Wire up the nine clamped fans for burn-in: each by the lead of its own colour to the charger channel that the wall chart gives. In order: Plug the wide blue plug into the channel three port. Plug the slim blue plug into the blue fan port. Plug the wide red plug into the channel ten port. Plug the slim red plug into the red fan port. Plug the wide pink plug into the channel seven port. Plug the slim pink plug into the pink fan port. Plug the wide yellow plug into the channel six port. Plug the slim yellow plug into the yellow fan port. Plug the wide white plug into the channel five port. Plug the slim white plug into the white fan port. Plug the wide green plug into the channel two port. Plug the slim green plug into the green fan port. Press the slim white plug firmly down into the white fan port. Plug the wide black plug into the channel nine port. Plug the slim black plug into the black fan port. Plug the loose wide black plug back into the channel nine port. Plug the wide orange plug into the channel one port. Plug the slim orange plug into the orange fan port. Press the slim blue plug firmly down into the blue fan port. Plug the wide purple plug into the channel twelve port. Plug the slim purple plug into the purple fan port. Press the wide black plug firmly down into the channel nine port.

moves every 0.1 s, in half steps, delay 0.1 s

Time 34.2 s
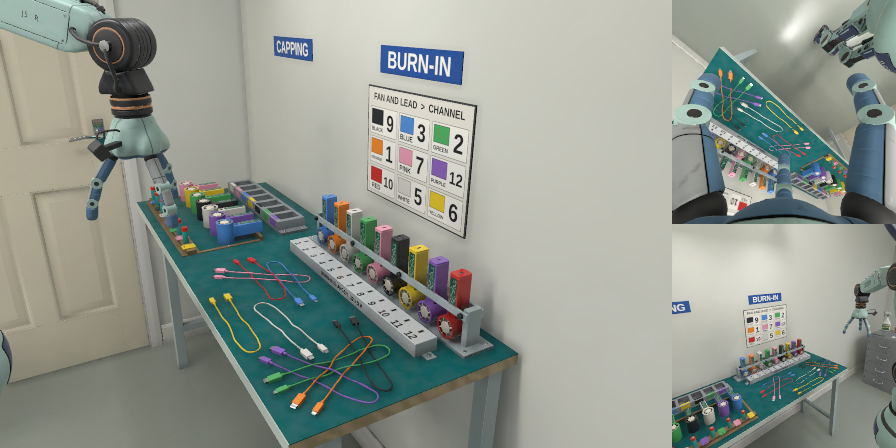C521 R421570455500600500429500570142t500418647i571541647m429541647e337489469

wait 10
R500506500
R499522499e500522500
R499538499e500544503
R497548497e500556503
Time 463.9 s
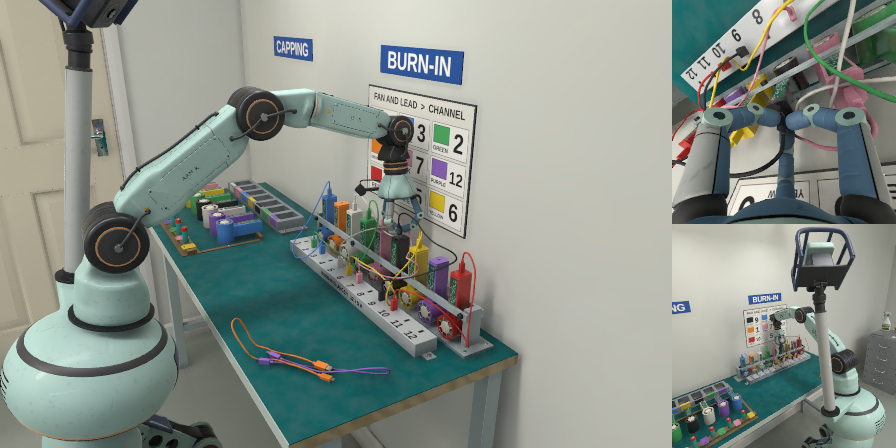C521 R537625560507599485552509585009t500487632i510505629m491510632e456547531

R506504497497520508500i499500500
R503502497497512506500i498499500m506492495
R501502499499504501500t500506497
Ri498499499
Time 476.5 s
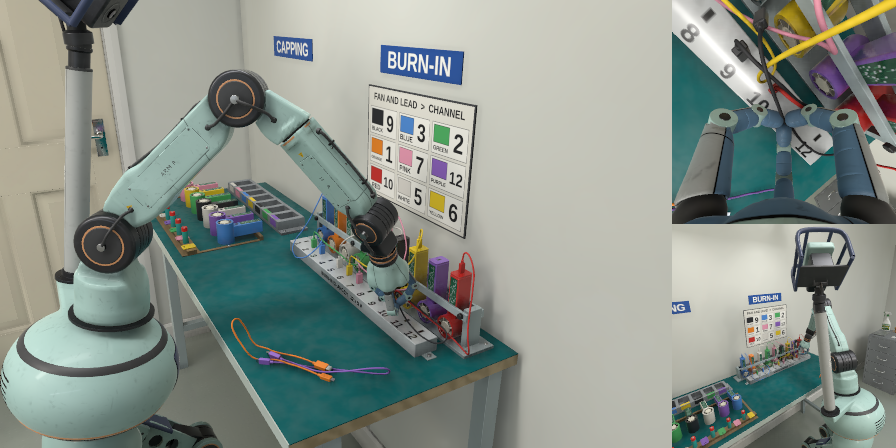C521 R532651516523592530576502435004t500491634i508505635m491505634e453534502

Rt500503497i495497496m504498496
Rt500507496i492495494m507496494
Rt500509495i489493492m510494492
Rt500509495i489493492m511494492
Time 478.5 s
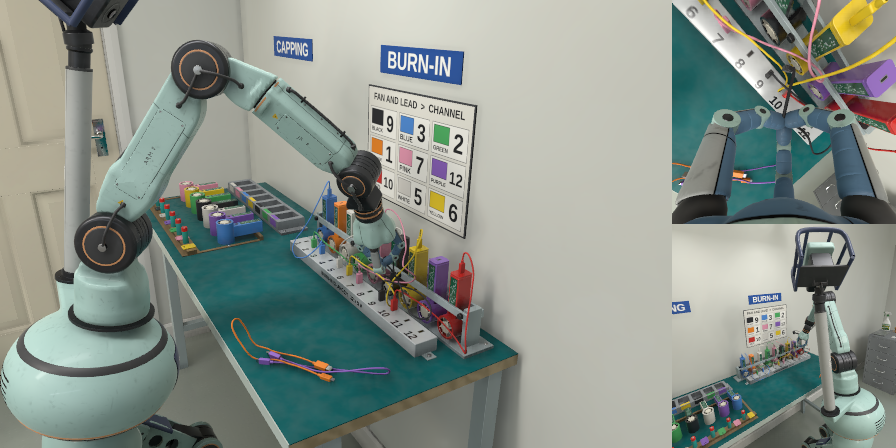C521 R523626522524592530576501435000t500494633i507504634m494504633e438521504

R468430524
R474446519
R481462512
R491482505
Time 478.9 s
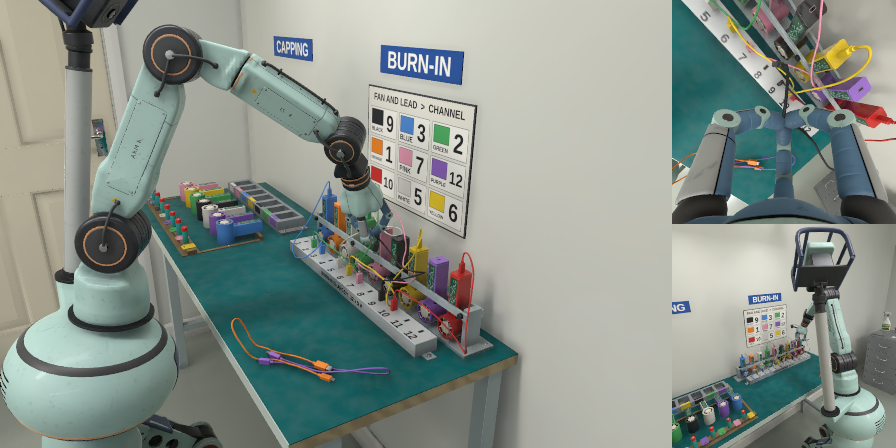C521 R517612527524592530576501435000t500494633i507504634m494504633e426515505

R499494501
hold
hold
hold
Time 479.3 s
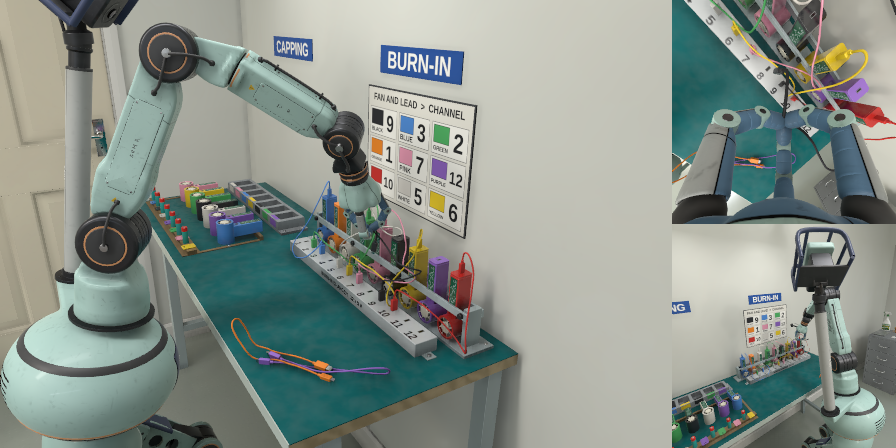C521 R516611527523593530576502435000t500494633i507504634m494504633e424514505

hold
hold
hold
hold
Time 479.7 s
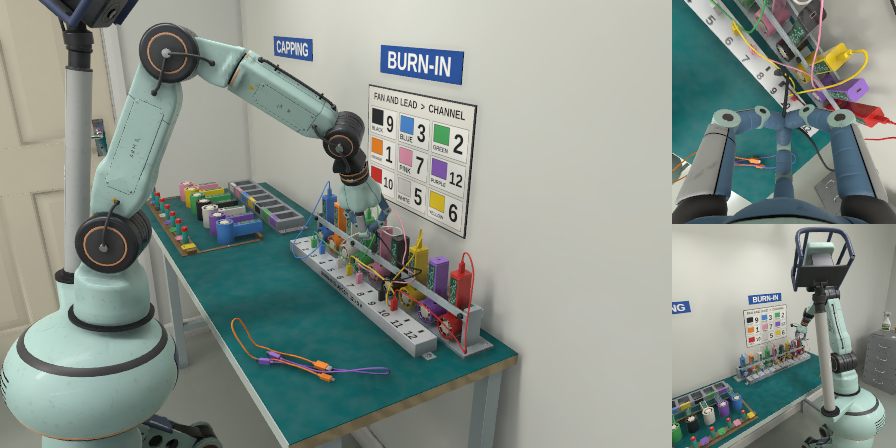C521 R516611527523593530576502435000t500494633i507504634m494504633e424514505

hold
hold
hold
hold
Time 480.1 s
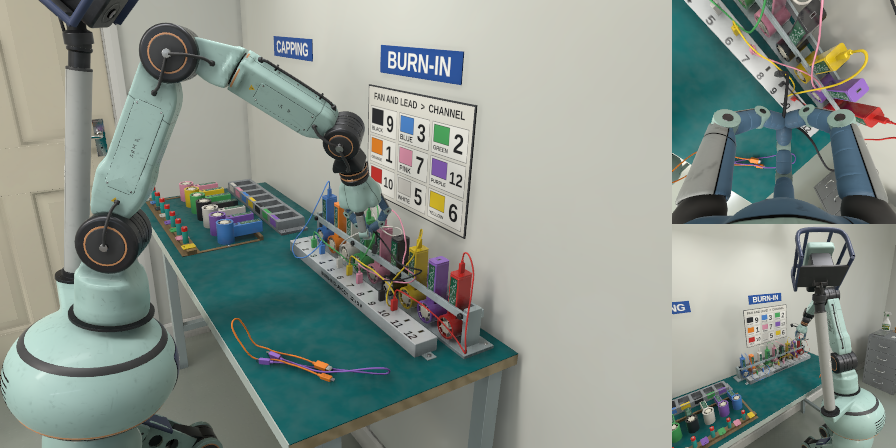C521 R516611527523593530576502435000t500494633i507504634m494504633e424514505

hold
hold
hold
hold
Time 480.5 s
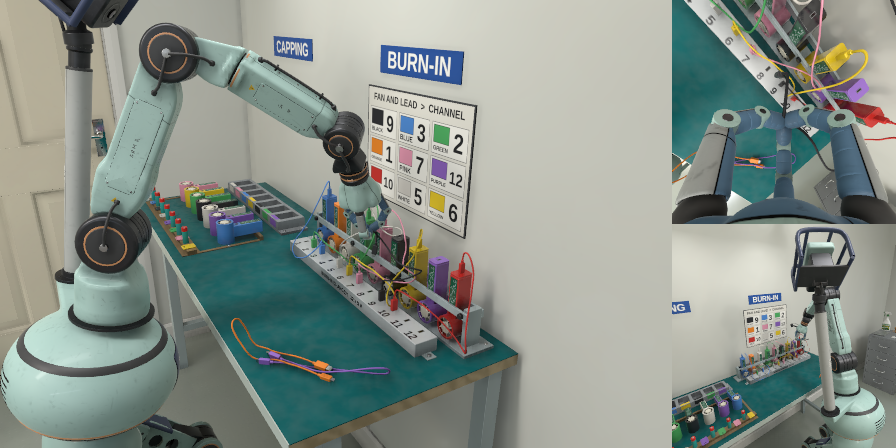C521 R516611527523593530576502435000t500494633i507504634m494504633e424514505

hold
R483500499500492500500
R463500498500482500500
R439504502500472500500
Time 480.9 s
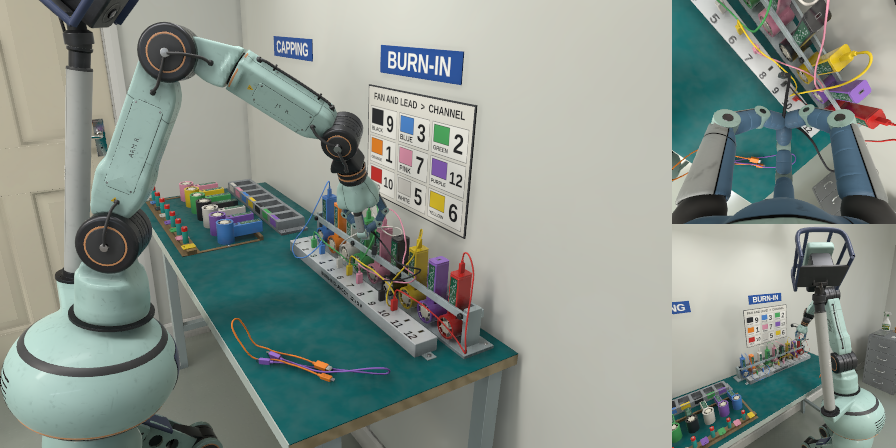C521 R515611527523593530578502437000t500494633i507504634m494504633e423514505

R422510509500462500500
R413520523500454500500
R412532537500448500500
R417544552500444500500
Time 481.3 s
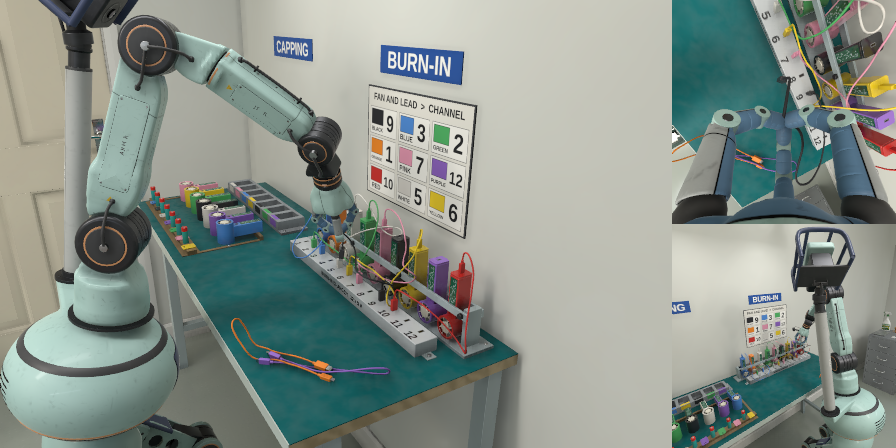C521 R497614531513592536593501464000t500494633i507504634m493503633e415511505

R425552561500444503500
R432562565500446503500
R441568565500448500500
R452568557500454500500
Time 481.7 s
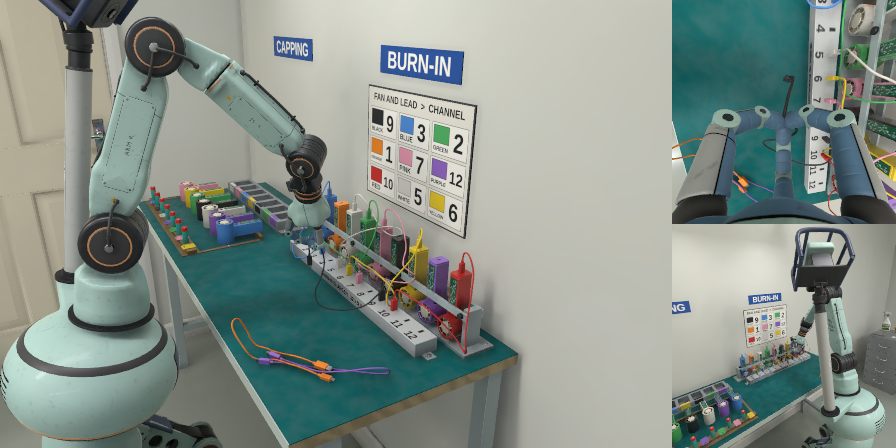C521 R482624542499593538600501500000t500494633i507504634m494503633e416512507

R463566548501460501500
R476560536501470501500
R485552522500480500500
R493540510500490500500
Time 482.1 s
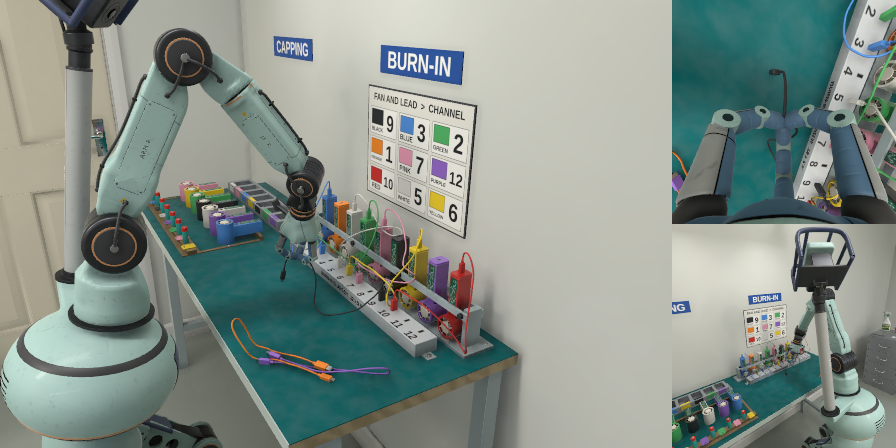C521 R474639553488593536596501529000t500494633i507504634m494503633e426516512

R494532503
R495526494497500497500
R492524486493500495500
R487524477490500495500
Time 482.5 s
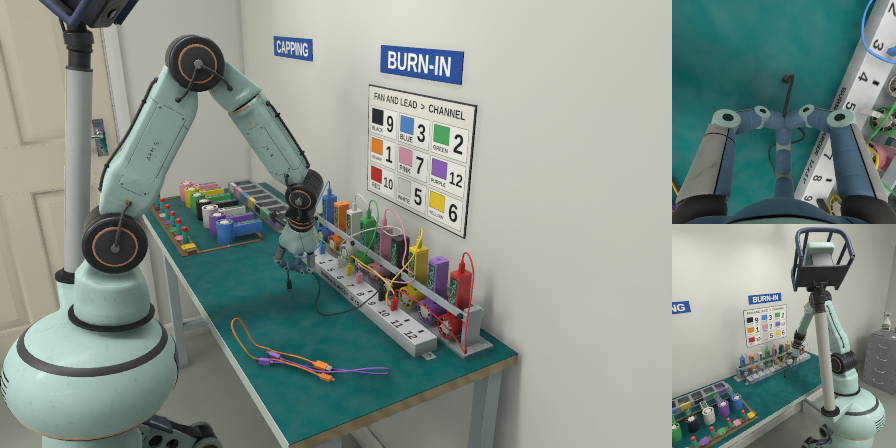C521 R472647554488593533594500534000t500494633i507504633m494503633e431519515

R481528471486500494500
R479532468483500494500
R477536466482500492500
R480538469482502492500
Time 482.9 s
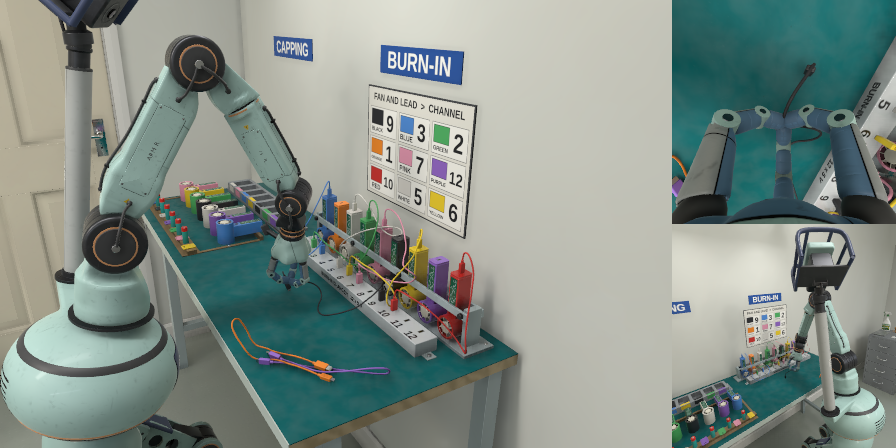C521 R469653548491596525594500534000t500494633i507504633m494503633e430519516

R484536474482502492500
R487534480483500494500
R489530485485500495500
R493524490489500497500
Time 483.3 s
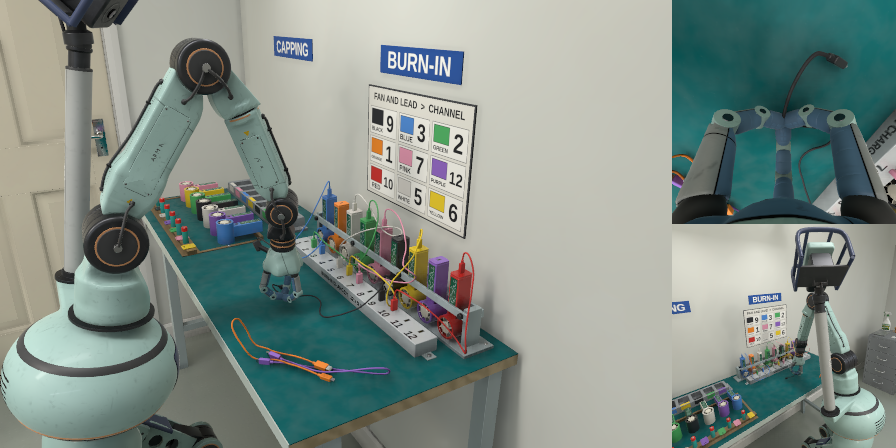C521 R465662541497599511594499533000t500494633i507504633m493503633e432521518

R496518496494500497500
R497508497497500497500
R499502499
R500500500
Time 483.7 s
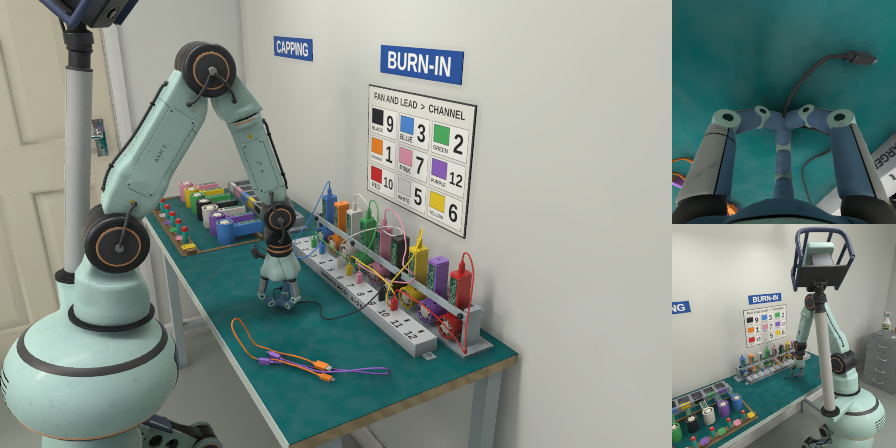C521 R464665540499600507594499533000t500494633i507503633m493503633e434522520

hold
hold
hold
hold
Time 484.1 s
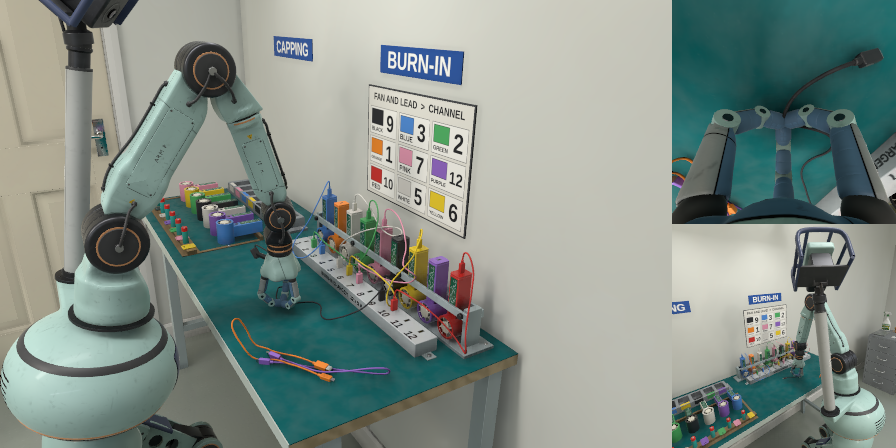C521 R464665540499600507594499533000t500494633i507503633m493503633e434522520

hold
hold
hold
hold
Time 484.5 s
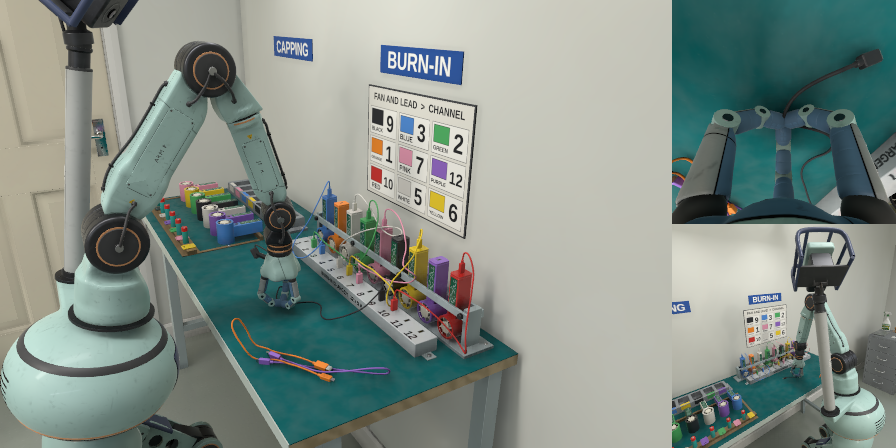C521 R464665540499600507594499533000t500494633i507503633m493503633e434522520

R500498500t500505496i491495493m508496493
R500496500t500495499i500500497m499501497
Rt500485501i515509501m485509501
Rt500474503i521513502m479513502
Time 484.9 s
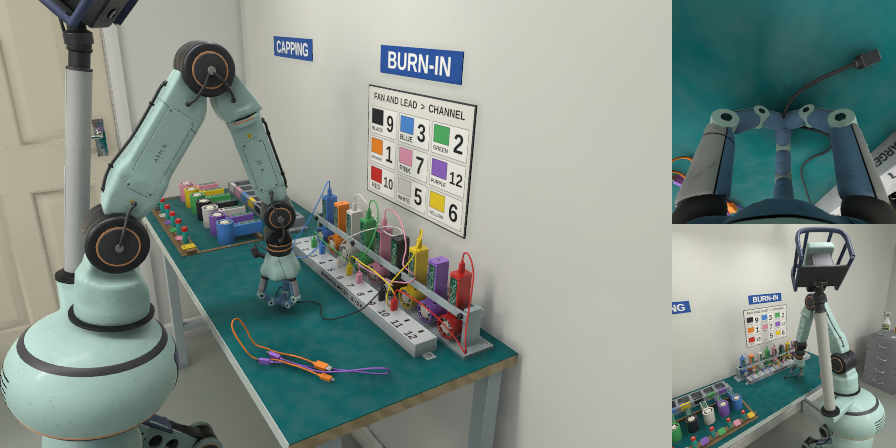C521 R464664540499600507594499533002t500491632i508504632m492504632e434522520

Rt500477503i521512503m480512503
Rt500487501i512507501
hold
hold
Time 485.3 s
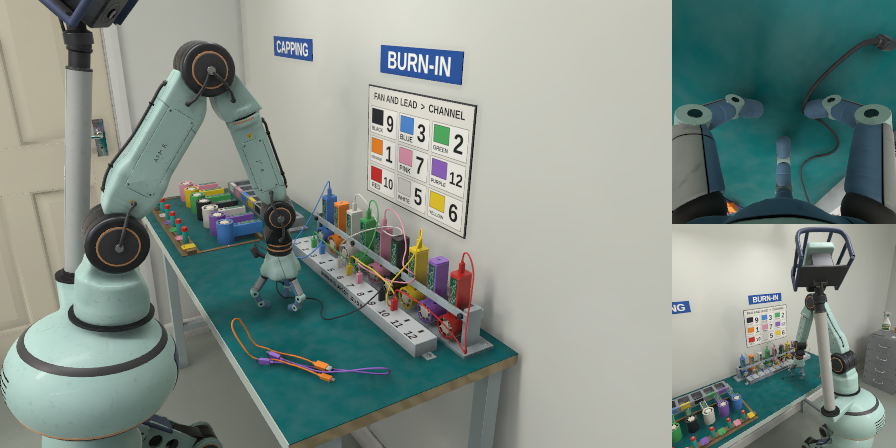C521 R464664540499600507594499533050t500466635i528516635m472516635e433522520

Rm500501500
Rt500502500i498499498m502499498
R501498504t500506498i496498498m505498498
R502496511i496498498
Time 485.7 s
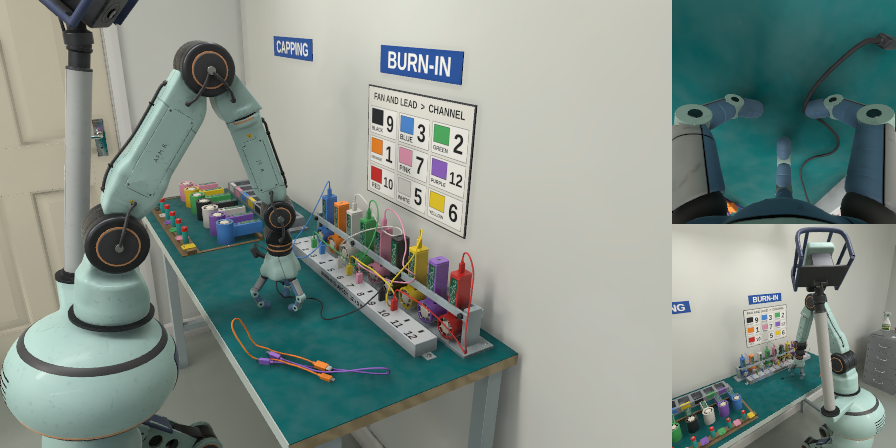C521 R464664540499600507594499533050t500467635i529516634m472516634e434522520

R503490519t500503498i496498499m504498499
R503482519i496498499m504498499
R502470514i497498500
R501456510t500497501i499500500m500499500
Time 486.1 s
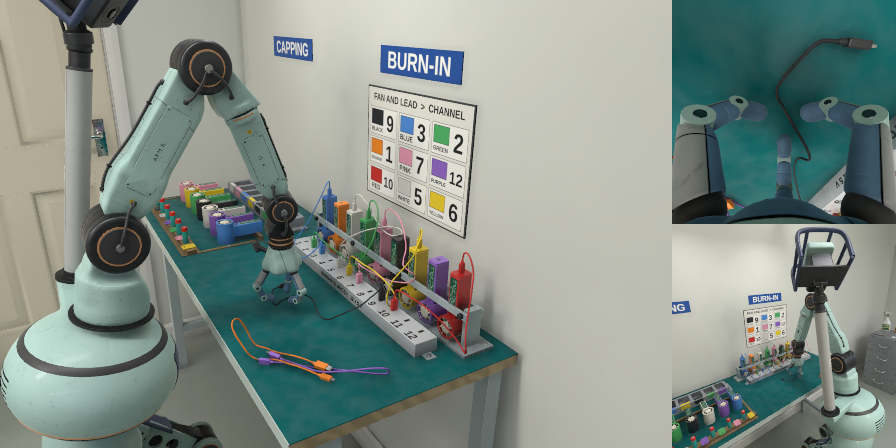C521 R465661544499600507594499533040t500471632i524514633m477514633e432521521

R501444507t500502499i496497498m504497498
R500436503t500502500i499499500m501499500
R500444500499500501500t500505499i497498499m504498499
R501456499t500502500i501501501m499501501
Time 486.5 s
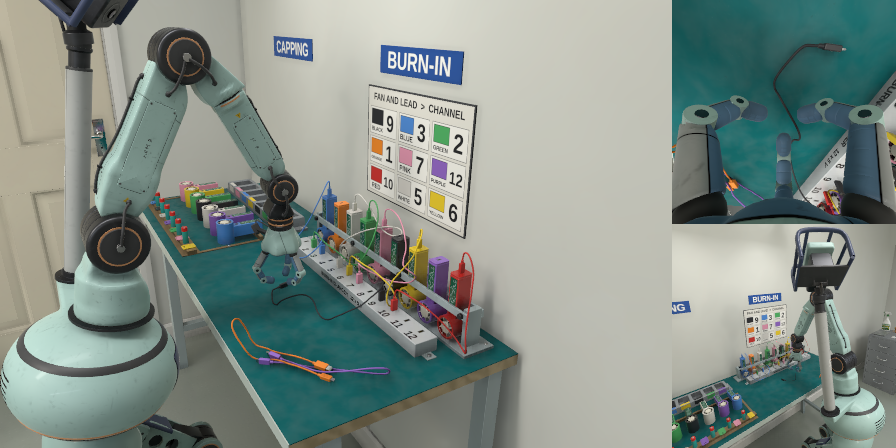C521 R465649545499600507594499533035t500472632i521512632m479512632e423516516

R500476500
R500492500
hold
hold
R499500517499510501500t500505500i496497500m504498500
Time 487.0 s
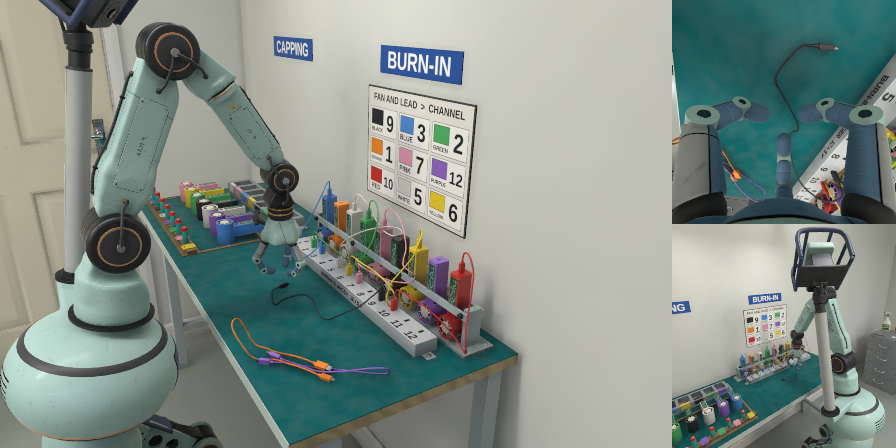C521 R465644545499600506594499533036t500474632i522513632m478513632e419514514

R497498535499520501500
R495500551496532501500i496497500m504497500
R495504556493542501500t500499500i499500500m500499500
R495512562491550502500t500501499i497499498m503498498
